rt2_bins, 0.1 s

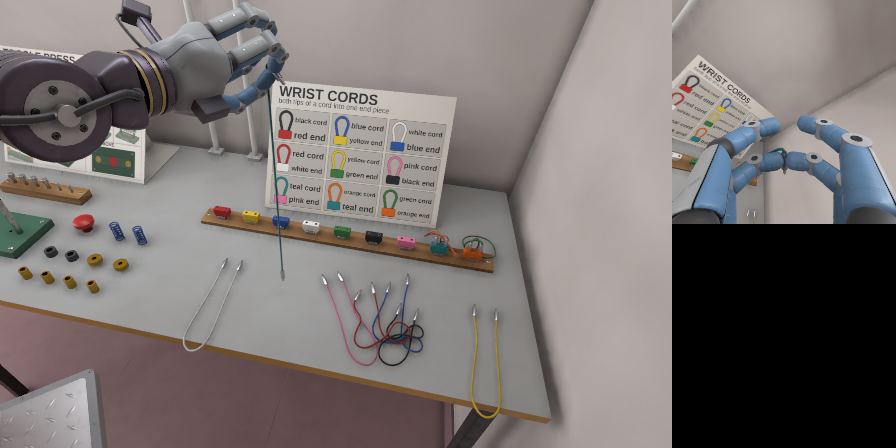R 769 199 454, 90 42 -11, 32 -47 82, 18, tips 18 -11 142, 18 23 145, -18 9 130, -18 -9 130. Camera 601 -259 622, 38 63 -67, 87 -49 3

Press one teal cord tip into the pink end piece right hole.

0 145 108 128 142 129 117 219 128 128 128 128 128 128 128 128 128 128 128 128
